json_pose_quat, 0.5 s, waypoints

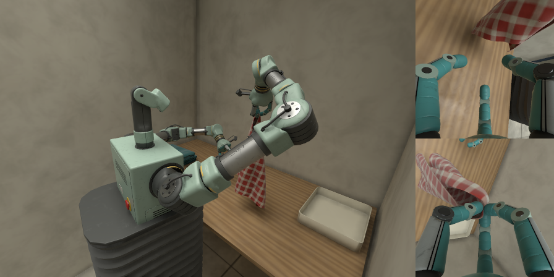R 519 -90 1330, 46 38 -80, 86 1 50, 1, tips 0 -12 145, 5 4 143, -6 4 143. L 557 102 995, -12 -81 -57, -34 -50 79, 58, tips 0 37 146, 32 -19 146, -32 -19 146. Base. Camera -174 -641 1531, 56 75 -36, 81 -59 2
{"right": {"position": [0.519, -0.090, 1.330], "rotation": [0.048, 0.632, 0.707, 0.313], "gripper": 0.001, "thumb": [0.000, -0.012, 0.145], "index": [0.005, 0.004, 0.143], "middle": [-0.006, 0.004, 0.143]}, "left": {"position": [0.557, 0.102, 0.995], "rotation": [0.464, 0.867, -0.180, 0.029], "gripper": 0.058, "thumb": [0.000, 0.037, 0.146], "index": [0.032, -0.019, 0.146], "middle": [-0.032, -0.019, 0.146]}, "base": [0.000, 0.000, 0.000]}

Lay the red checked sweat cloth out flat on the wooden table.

{"right": {"gripper": 0.000, "thumb": [0.000, -0.004, 0.141], "index": [-0.001, 0.000, 0.139], "middle": [0.001, -0.001, 0.139]}, "left": {"position": [0.535, 0.098, 0.985], "rotation": [0.486, 0.869, -0.036, -0.088], "gripper": 0.051, "thumb": [0.000, 0.033, 0.145], "index": [0.027, -0.015, 0.145], "middle": [-0.027, -0.016, 0.145]}}
